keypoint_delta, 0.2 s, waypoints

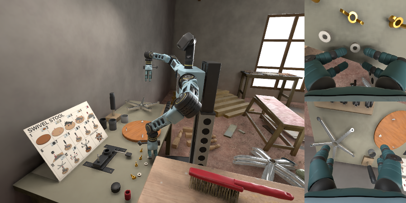R -30 280 1439, 0 100 0, -8 0 -100, 112, tips 19 -66 131, 19 66 131, -19 66 131, -19 -66 131. L 12 665 790, 0 100 0, -11 0 99, 31, tips 19 23 109, 19 -24 110, -19 -24 109, -19 23 109. Base. Camera 670, 1 34 94, 100 -2 0

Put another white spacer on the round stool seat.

R500500500501500500501500500 L500511500502501490499501510t500495500i500505500m500505500r500495500 B500500500
